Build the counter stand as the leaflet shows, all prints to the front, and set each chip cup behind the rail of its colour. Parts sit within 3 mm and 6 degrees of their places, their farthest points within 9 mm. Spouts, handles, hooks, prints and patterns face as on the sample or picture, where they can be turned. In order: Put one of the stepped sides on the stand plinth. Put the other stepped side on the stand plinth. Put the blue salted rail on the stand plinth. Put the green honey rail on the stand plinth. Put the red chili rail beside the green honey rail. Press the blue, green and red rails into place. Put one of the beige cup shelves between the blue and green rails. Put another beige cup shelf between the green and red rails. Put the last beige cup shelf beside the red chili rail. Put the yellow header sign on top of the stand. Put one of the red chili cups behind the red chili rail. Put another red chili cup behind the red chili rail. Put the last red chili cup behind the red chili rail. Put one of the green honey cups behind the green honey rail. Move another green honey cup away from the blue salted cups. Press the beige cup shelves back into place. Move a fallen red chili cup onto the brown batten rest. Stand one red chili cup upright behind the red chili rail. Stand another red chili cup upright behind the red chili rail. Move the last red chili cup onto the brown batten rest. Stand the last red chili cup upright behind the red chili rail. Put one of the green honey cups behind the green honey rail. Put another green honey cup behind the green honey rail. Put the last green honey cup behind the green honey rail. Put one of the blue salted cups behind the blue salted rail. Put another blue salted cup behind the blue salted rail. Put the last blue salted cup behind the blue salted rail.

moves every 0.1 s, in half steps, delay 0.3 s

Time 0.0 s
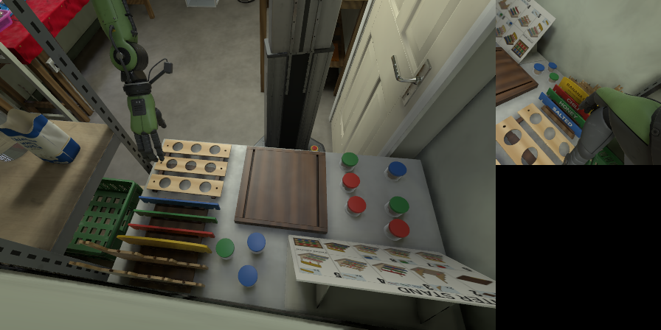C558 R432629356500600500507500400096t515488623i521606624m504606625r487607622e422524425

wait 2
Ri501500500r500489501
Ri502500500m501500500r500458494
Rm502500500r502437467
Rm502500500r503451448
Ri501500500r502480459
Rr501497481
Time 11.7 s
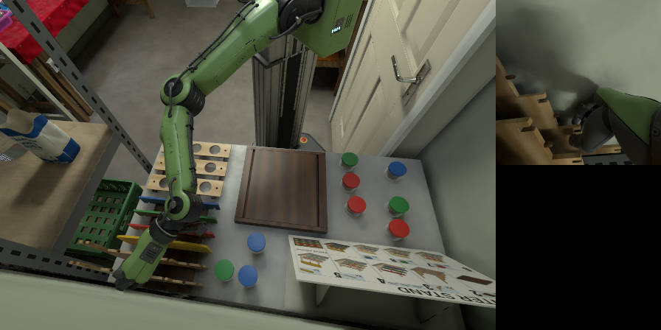C558 R420649273424565492487472405015t515531625i524562625m505561625r490540566e454605370

Rt500505500i500497500m502500501
Rt500506500i500496500m501496500
Rt500506500i500496500m500495500
R500508492i500496500m500498500
Rt500501499i500496500m500502500
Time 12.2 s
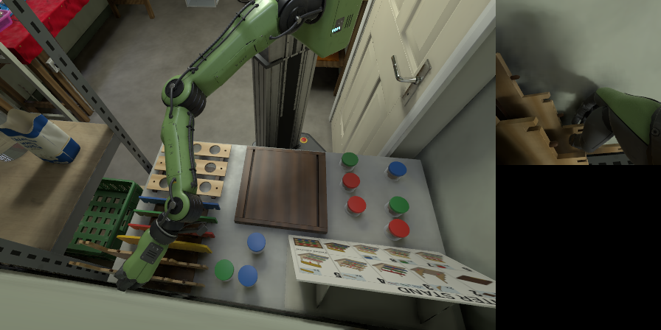C558 R420650272425565492487473405011t515534625i524560625m506559626r490540566e455605370

Ri500495500
Ri500495500
Rt501505499i500499500m500499500
Rt502512497i499498498m500496498r500500498
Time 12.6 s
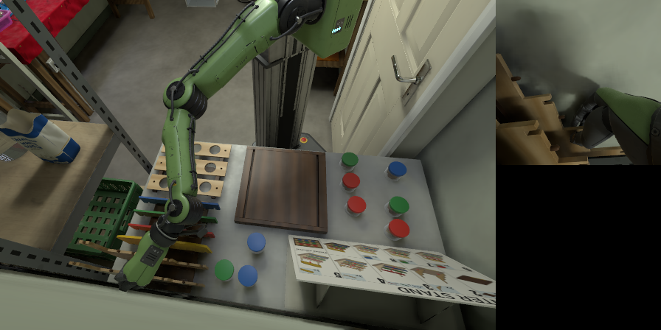C558 R421651272425565492487474404006t514534625i524555625m506555625r490540566e455606370

Rt502518494i498496497m500493497r500500497
Rt503519493i498495497m500492496r500500497
Rt503518494i499495498r500500497
Rr500500497
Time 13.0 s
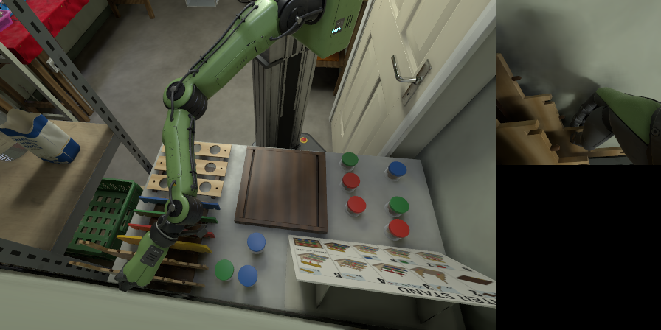C558 R420651271425565493487474404003t514536624i523552624m506554625r490540565e455606370

Rr500500497
hold
Rr500498498
Rm500495497
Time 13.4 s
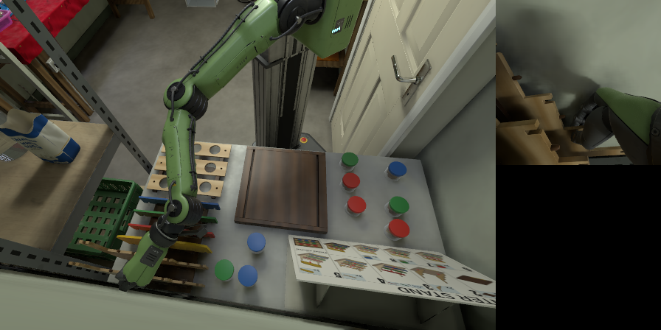C558 R420651272425565493487474404002t514537624i523552624m506554625r490540560e455606370

Rr500498499
hold
Rt503516494
hold
hold
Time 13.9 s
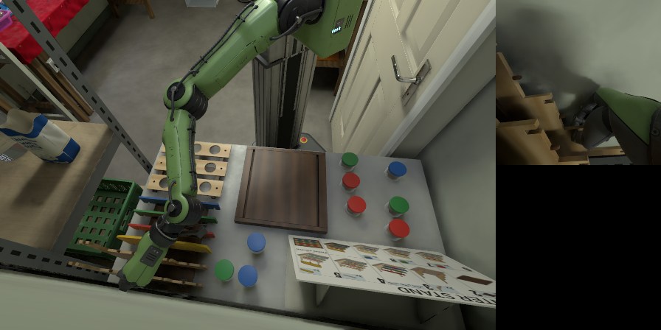C558 R420651272425566493486474404001t514537624i523552624m506555625r490538558e455606370

hold
R502506496502500500500
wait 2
R504494496502500502500
R506484494502502504500
R510472494502502506500
R514460494500500508500
R524450497500500510500
R534444501500500512500
